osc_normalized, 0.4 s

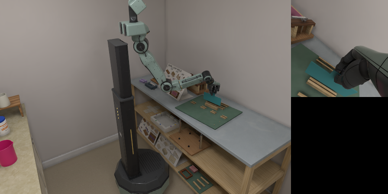R 679 -203 161, 7 2 -100, 97 21 7, 0, tips 19 48 148, 30 64 150, 9 65 149, -13 50 68. Base. Camera -575 -1562 1080, 35 81 -47, 91 -42 -5

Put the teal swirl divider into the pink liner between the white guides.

[0.131, 0.493, 0.309, 0.001, -0.008, -0.063, 0.99, 0.000, 0.000, 0.000, 0.000, 0.000, 0.000, 0.000, 0.000, 0.000, -0.006, 0.005, -0.004, 0.000, 0.000, 0.000]
